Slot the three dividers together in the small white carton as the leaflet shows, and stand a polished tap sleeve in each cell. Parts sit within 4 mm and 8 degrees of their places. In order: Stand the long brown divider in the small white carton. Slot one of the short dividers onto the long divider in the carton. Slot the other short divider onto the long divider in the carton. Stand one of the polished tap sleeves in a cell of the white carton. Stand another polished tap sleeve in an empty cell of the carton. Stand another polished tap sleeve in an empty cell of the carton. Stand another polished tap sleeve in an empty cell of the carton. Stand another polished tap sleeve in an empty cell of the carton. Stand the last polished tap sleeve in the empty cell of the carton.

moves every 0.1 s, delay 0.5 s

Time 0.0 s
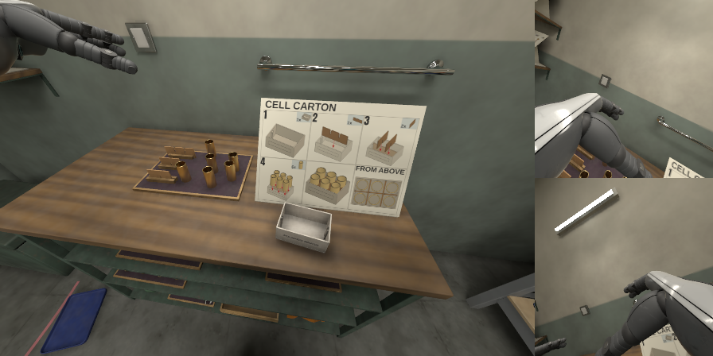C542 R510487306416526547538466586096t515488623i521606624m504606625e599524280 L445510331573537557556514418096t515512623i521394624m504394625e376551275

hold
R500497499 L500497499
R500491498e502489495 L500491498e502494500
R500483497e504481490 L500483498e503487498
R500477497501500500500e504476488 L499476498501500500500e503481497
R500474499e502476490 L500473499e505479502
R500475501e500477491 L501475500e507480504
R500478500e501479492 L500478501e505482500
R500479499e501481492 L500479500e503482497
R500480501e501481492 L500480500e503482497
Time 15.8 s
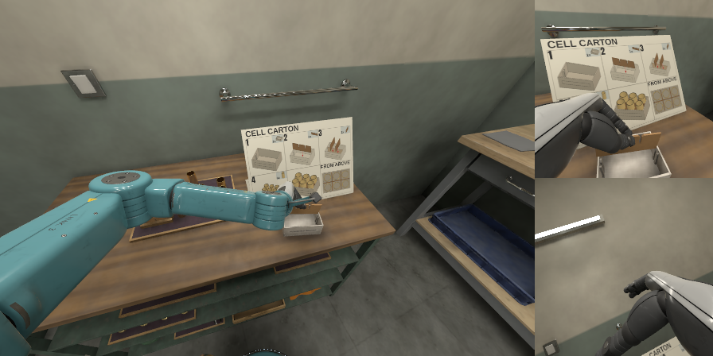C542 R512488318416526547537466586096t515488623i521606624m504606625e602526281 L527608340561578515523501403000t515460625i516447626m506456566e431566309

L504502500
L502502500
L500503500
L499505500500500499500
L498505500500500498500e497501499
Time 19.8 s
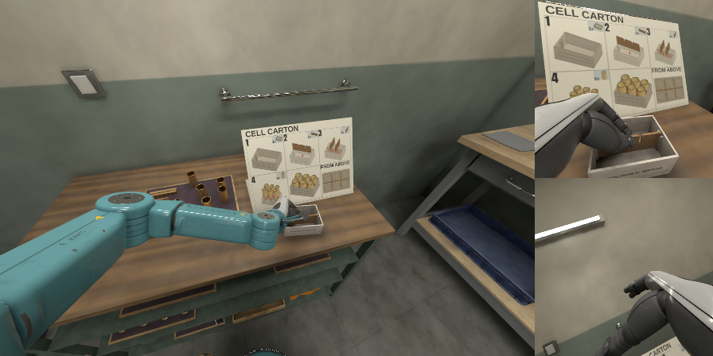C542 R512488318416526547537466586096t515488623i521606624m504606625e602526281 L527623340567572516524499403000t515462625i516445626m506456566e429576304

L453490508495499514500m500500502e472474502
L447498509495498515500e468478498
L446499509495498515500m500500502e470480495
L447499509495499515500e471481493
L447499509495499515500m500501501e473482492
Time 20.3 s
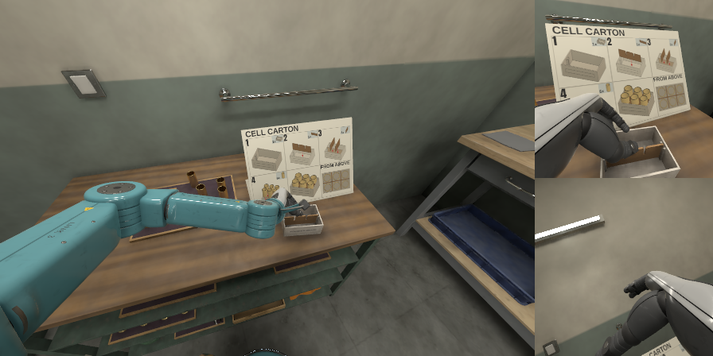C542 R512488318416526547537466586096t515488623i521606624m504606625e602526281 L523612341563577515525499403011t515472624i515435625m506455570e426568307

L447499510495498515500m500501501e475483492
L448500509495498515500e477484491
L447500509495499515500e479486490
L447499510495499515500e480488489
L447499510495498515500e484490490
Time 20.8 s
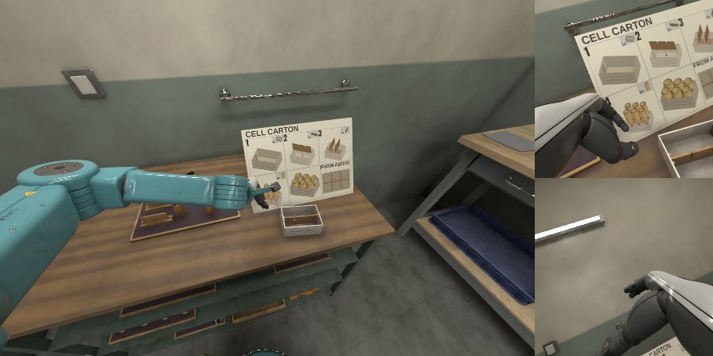C542 R512489318416526547537466586096t515488623i521606624m504606625e602526281 L494610345540591509528498404012t515472624i515434625m506456573e410557306

L448500509495498515500e485490490
L448500509496498514500e486492490
L447500509496498514500e487495490
L447500510495499515500e490495492
L447501510495499515500e493495494
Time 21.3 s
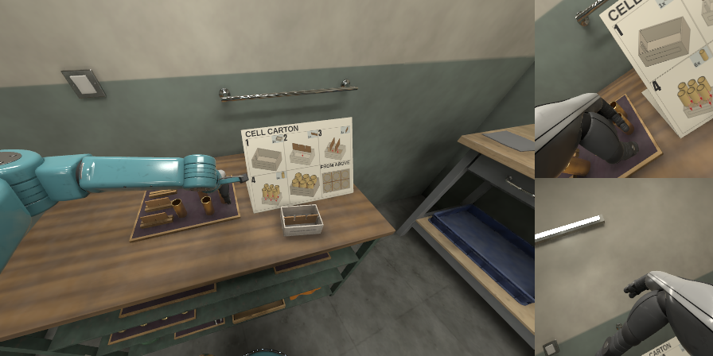C542 R512488318416526547537466586096t515488623i521606624m504606625e602526281 L464610350513599501531497405012t515472624i515434625m507456574e398548300

L448501509496498515500e493496494
L449502509496498515500e494498495
L456506508496499513500e497501497
L465510506497499511500t500499500e500503500
L480508503
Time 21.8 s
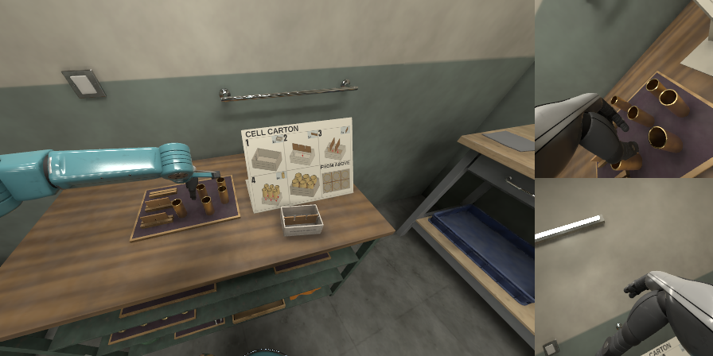C542 R512489318416526547537466586096t515488623i521606624m504606625e602526281 L434610355486599493534498406012t515472624i515434625m507456574e390545295

L494502501500500502500
L500499501
L501500500
hold
hold
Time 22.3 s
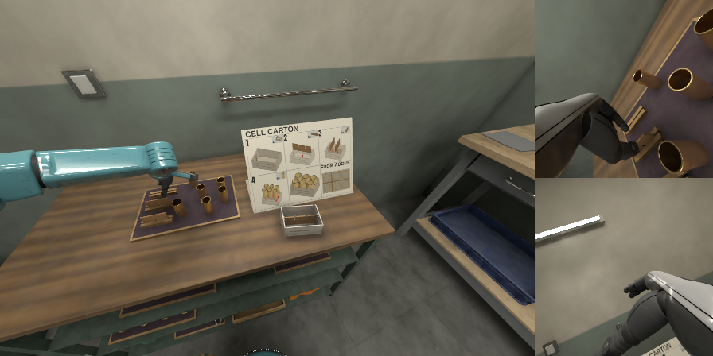C542 R512488318416526547537466586096t515488623i521606624m504606625e602526281 L408612359462591484537500407012t515472624i515434625m507456574e388544293

L497508499
L495517498
L493520498
L494518498
L495513498
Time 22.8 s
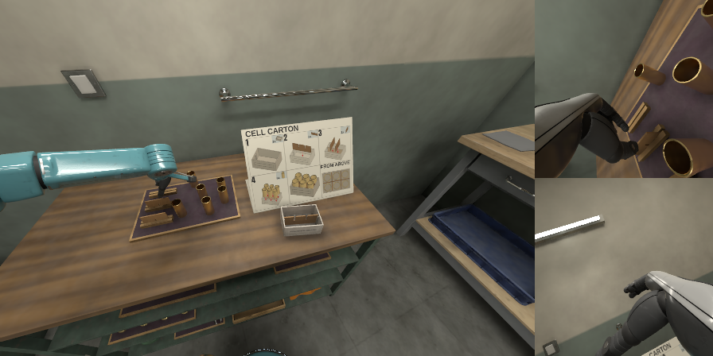C542 R512488318416526547537466586096t515488623i521606624m504606625e602526281 L407613359461591484537500407011t516471624i515434625m507456574e388544292

L497508498
hold
hold
hold
Lt499496500i500505500
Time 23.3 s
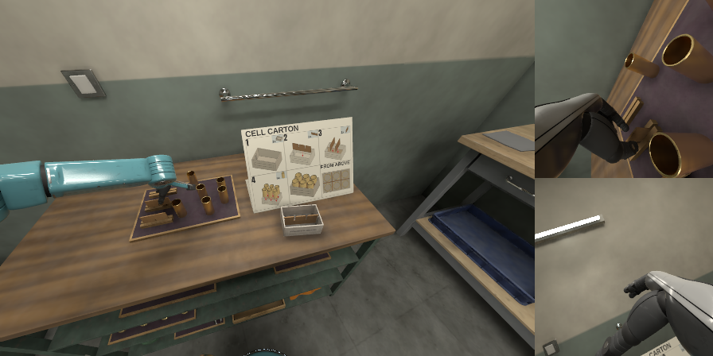C542 R512488318416526547537466586096t515488623i521606624m504606625e602526281 L404621358461591484537500407011t516471624i515434625m507456574e388547292

hold
Lt500496500i500505500
Lt500496500i500505500
Li500505500
Lt500496500i501505500
Lt500496500i501505500
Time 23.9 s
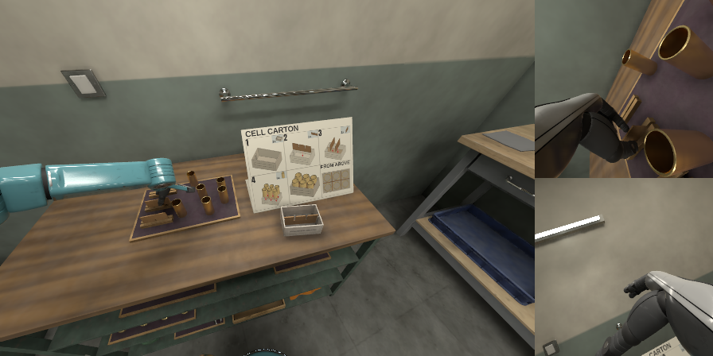C542 R512488318416526547537466586096t515488623i521606624m504606625e602526281 L404622358461591484537500407008t515469624i515437625m507457574e387548292

Lt500496500i501505500
Lt500496500i500505499
Lt500500499i500502499
Lt501496498i501505498m500500499
Lt501495498i501506498m500500497
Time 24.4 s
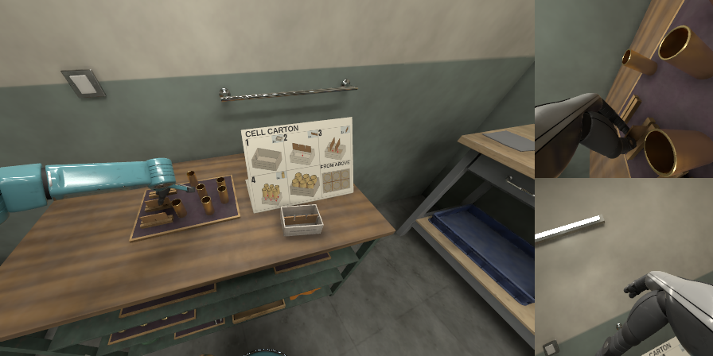C542 R512488318416526547537466586096t515488623i521606624m504606625e602526281 L404622358461591484537500407000t515464624i516444626m506457574e387548292

L500495500
L500486500t500495499m500500497
L505474499499503500500m500500497
L513462498499508499500m500500497
L522458496499512499500e493481493
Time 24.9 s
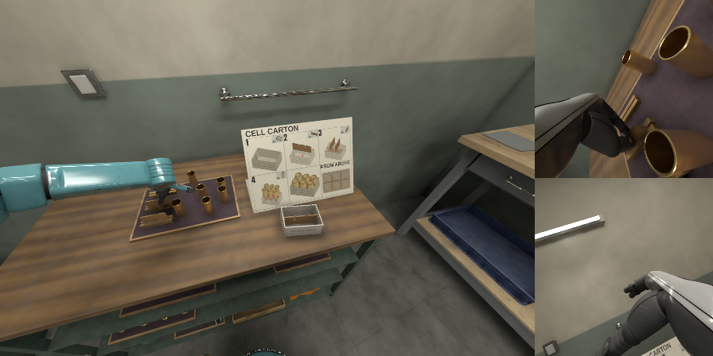C542 R512488318416526547537466586096t515488623i521606624m504606625e602526281 L404622358461591484537500407000t515462624i517447625m506456574e387548292

L529460495499516499500m500500497e496481496
L536468494499518499500
L542479493499519499500
L547488492499519499500
L550495491499519499500
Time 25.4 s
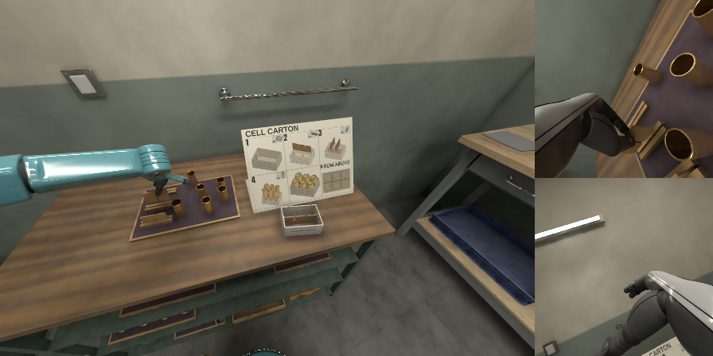C542 R512488318416526547537466586096t515488623i521606624m504606625e602526281 L407609357460591487530499405000t515462624i516448625m507456569e385544290

L552499491499519499500e516496515
L552501491498518498500e518496516
L553500491498518498500e519498516
L553500491499519498500e521499516
L552500491500519498500e524499516
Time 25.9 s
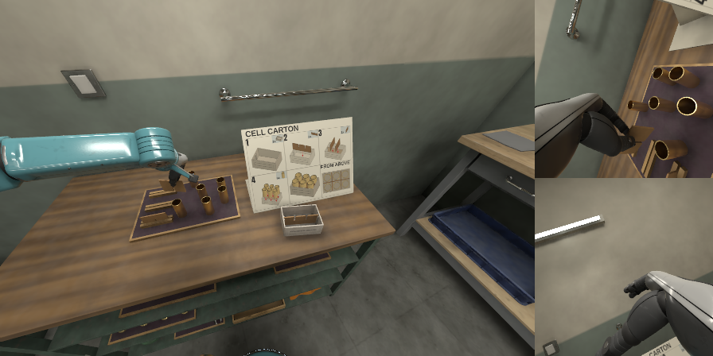C542 R512488318416526547537466586096t515488623i521606624m504606625e602526281 L429597354459591500496498400000t515462624i516448625m507456566e386538290

L551501491499518499500e525500516
L552500491499518499500e527500516
L552500491499519498500e526500514
L552500491499519498500e527500513
L552500491499519498500e529501512
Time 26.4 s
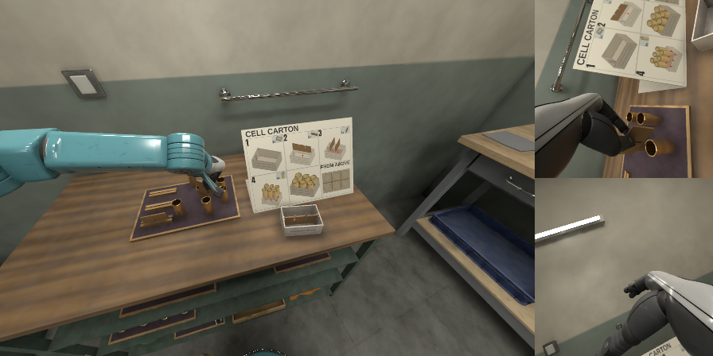C542 R512488318416526547537466586096t515488623i521606624m504606625e602526281 L458597350464592512461496408000t515462624i516448625m507456566e396537299

L551501492499519498500e530502511
L551503492499519498500e532503510
L550506492499519498500e531505508
L549509492500519498500e533507507
L548514492500519498500
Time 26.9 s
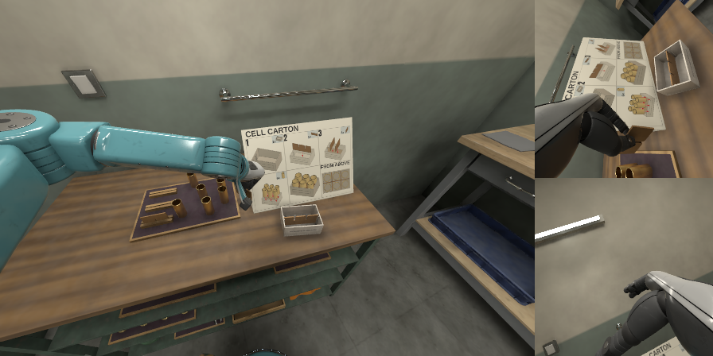C542 R512488318416526547537466586096t515488623i521606624m504606625e602526281 L487597345471593522432496427000t515462624i516448625m507456566e411537307

L547519492499519499500
L543519493499517498500
L537518494500515498500
L525513496500510499500
hold
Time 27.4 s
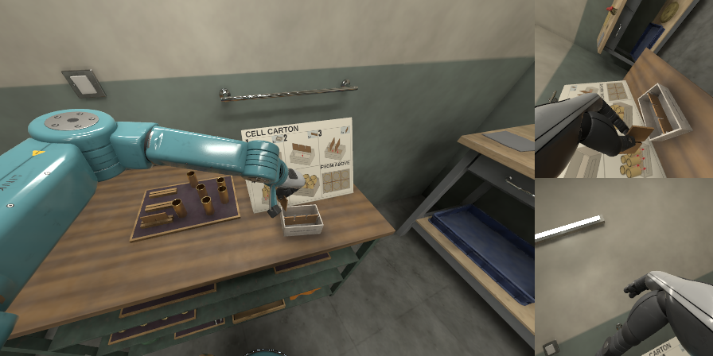C542 R512488318416526547537466586096t515488623i521606624m504606625e602526281 L515600341483594529410497456000t515462624i516448625m507456566e428538312

L501501500500501499500
hold
L500500500
L500501501500501498500
L499503502501501494500
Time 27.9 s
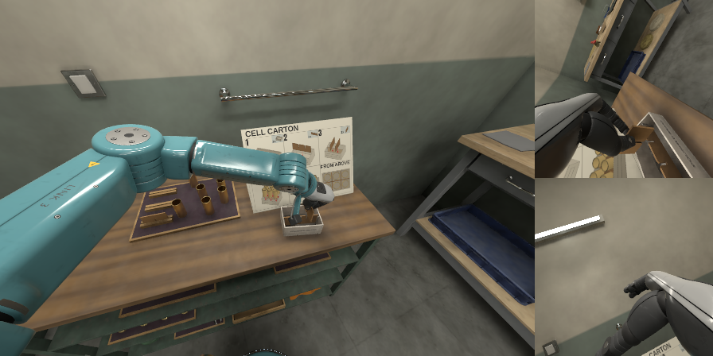C542 R512488318416526547538466586096t515488623i521606624m504606625e602526281 L534608337492595531402498480000t515462624i516448625m507456566e443545313

L498504503501501494500
L499504502500501497500
L501504501
L500505500e502500500
L500506499e501500499
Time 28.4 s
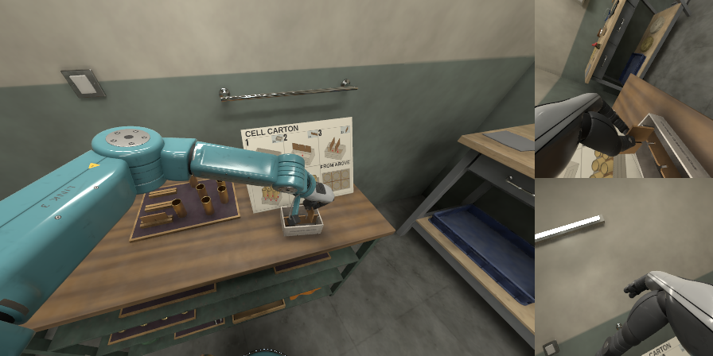C542 R512488318416526547537466586096t515488623i521606624m504606625e602526281 L534609338495595531402501481000t515462624i516448625m507456566e443546313

L500505501
L500504503
L500503503
L500502502
L499503500501500500500
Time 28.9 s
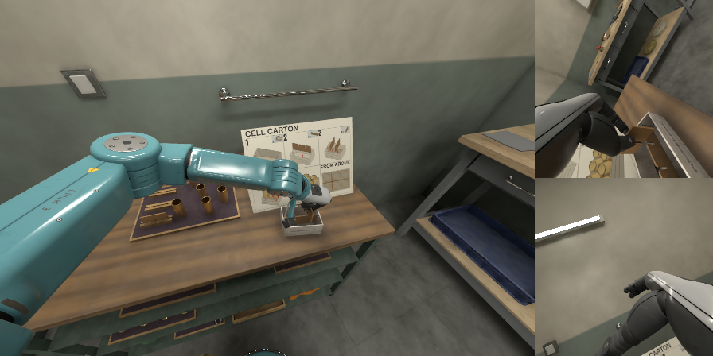C542 R512488318416526547537466586096t515488623i521606624m504606625e602526281 L534611339499595532402505482000t515462624i516448625m507456566e441549313

L499504498502500500500
L500505498502500500500
L501505499502500500500
L501506498503500500500
L500506498503500500500
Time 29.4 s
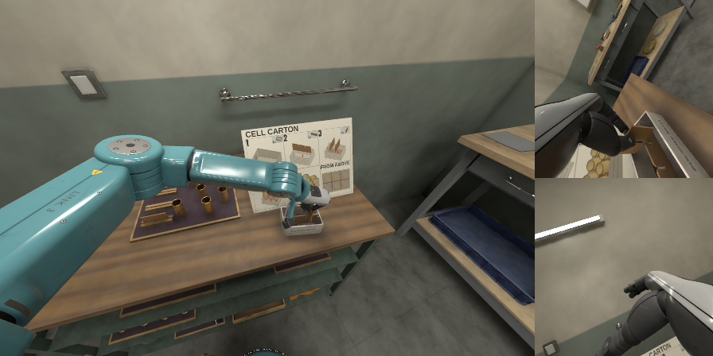C542 R512489318416526547537466586096t515488623i521606624m504606625e602527281 L534613340499595532402505482000t515462624i516448625m507456566e441550313

L500506498502500500500
L500505499502500500500
L500505498503500501500
L500506498
L500506499502500500500
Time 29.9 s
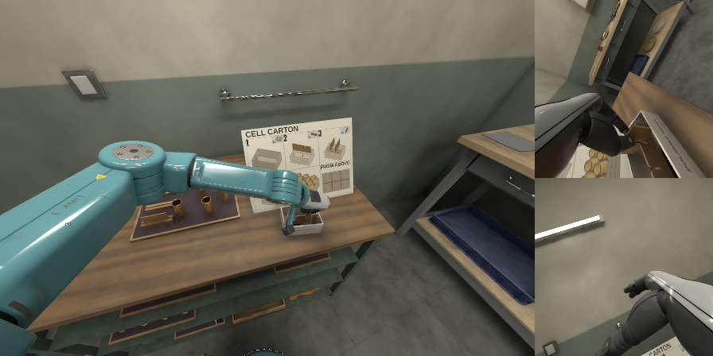C542 R512489318416526547537466586096t515488623i521606624m504606625e602526281 L534616339499593536402506483000t515462624i516448625m507456566e441552313

L500506500502500500500
L500506499502500500500
L500506499502500500500
L500506499
L500506500
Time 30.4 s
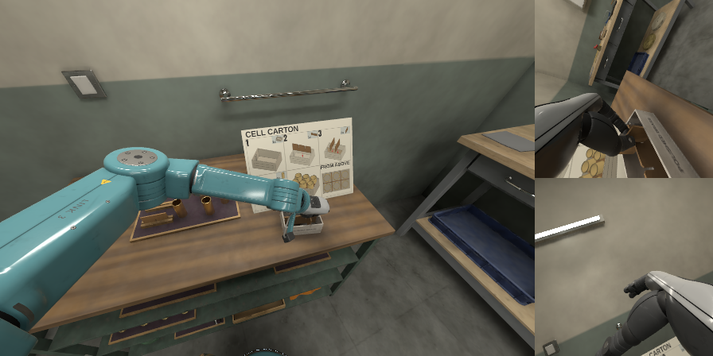C542 R512489318416526547537466586096t515488623i521606624m504606625e602526281 L534619338499592539402506483000t515462624i516448626m507456566e441555312

L500506500
L500505500
L500505500
L500505500
hold
